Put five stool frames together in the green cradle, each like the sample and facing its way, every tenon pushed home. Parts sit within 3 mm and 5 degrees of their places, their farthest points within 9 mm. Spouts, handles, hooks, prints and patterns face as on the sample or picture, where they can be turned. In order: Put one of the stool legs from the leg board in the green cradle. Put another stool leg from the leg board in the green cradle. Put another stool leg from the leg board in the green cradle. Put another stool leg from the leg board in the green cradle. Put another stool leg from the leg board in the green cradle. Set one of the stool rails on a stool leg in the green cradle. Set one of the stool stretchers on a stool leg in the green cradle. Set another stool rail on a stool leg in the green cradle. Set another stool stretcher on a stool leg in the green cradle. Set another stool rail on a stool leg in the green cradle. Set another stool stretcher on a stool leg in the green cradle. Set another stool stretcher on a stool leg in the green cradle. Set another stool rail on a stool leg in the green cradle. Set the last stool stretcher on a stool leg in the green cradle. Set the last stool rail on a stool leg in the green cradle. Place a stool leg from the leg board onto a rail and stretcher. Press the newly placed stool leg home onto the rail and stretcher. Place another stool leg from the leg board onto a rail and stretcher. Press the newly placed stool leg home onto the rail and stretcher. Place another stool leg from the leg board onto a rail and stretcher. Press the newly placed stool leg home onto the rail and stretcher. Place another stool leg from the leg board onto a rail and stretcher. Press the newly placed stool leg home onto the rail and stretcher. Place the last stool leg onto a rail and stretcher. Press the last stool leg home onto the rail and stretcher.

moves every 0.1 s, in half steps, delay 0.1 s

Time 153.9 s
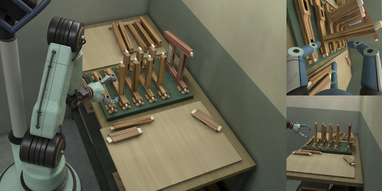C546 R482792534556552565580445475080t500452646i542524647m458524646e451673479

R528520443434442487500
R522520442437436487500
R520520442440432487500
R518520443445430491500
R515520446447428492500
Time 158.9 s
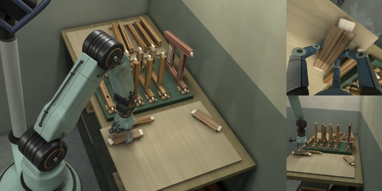C546 R499822496500600500460500592037t500460647i510517640m490517640e480678468

R500478500
R498454501503504500500
R492438512516526494500
R484436524529550491500
R475444536536566491500
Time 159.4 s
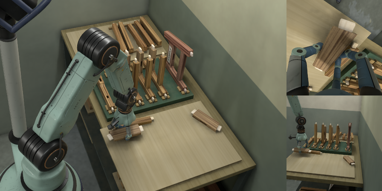C546 R499814497502600505468496595036t500460647i507517639m492517639e475672463

R472456544542574494500
R471464553544576497500
R470466558547576500500
R465466568551574505500
R463468572553570508500
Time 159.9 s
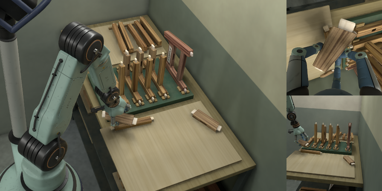C546 R492801510521591535532459586036t500460647i507517639m492517639e464664458

R466468578557568510500
R468470581560566510500
R471472587563562510500i491481491m509481491
R473474590566558510500
R477476592569556511500
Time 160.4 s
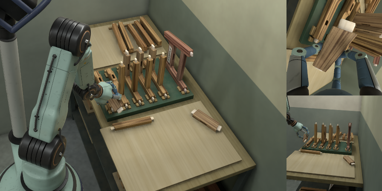C546 R484792532545568558573435520036t500460647i507517639m492517639e454667468

R481476593571552511500
R485478595576548510500
R491482593577546509500
R496486592579542507500
R502488587576538504500
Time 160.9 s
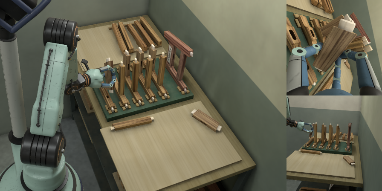C546 R480785557570532564571457445036t500460647i507517639m492517639e442682489

R509494580568532504500
R513502569558524501500
R514516545536514499500
R509526524516506500500
R504518507
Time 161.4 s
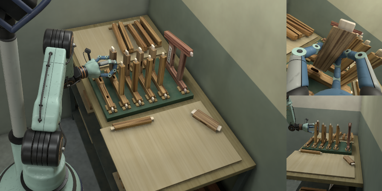C546 R482784575585502553553499415036t500460647i507517639m492517639e436704505

hold
hold
hold
R501500502
Ri492480491
hold
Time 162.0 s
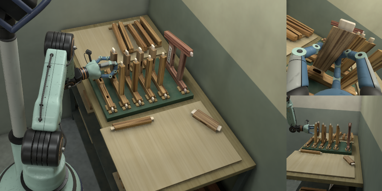C546 R483786576585501552552501415036t500460647i507517639m492517639e437707506

hold
R501508502
R500514503499498498500
R500516503
R501512502
R500512500
